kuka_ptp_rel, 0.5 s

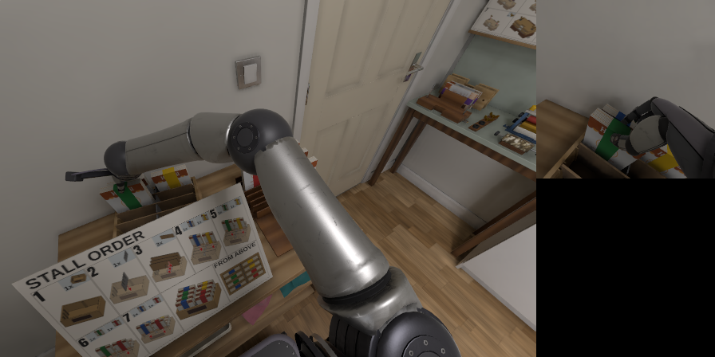R joints 116 1 49 70 -87 -33 93, 630 128 201, 5 41 -91, 99 -13 0, 7, tips 13 26 104, 13 53 105, 6 37 53, -8 36 47. Torso joints 819. Base. Head -29 49. Camera 121 -38 649, 58 -32 -75, -48 -88 0

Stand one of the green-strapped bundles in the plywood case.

PTP_REL {A1 -1.15, A2 -0.94, A3 -1.99, A4 -0.09, A5 -1.76, A6 1.96, A7 2.62}
GRIP(0.0)
